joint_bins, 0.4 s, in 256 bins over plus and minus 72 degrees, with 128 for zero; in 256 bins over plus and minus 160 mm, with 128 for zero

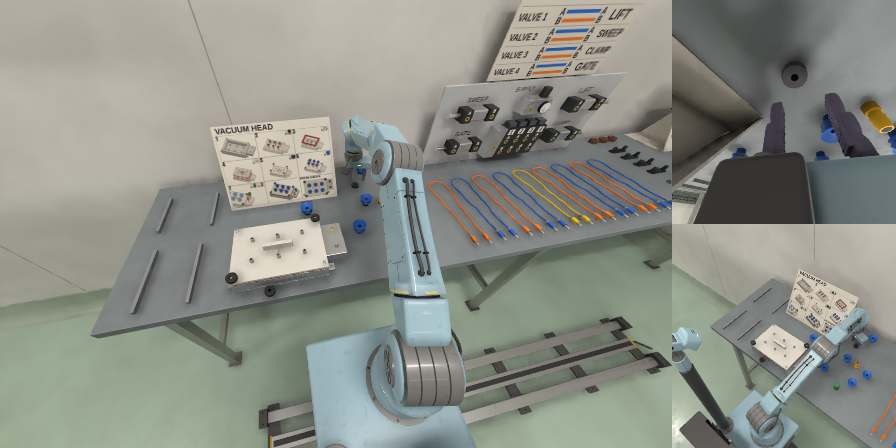R joints 11 59 17 51 -40 85 -2, 741 -55 64, 0 1 -100, -34 -94 -1, 41. Torso joints 499. Base. Camera 16 168 624, 65 -14 -75, -21 -98 0

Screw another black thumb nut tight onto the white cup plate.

128 132 128 125 128 127 124 146 128 128 128 128
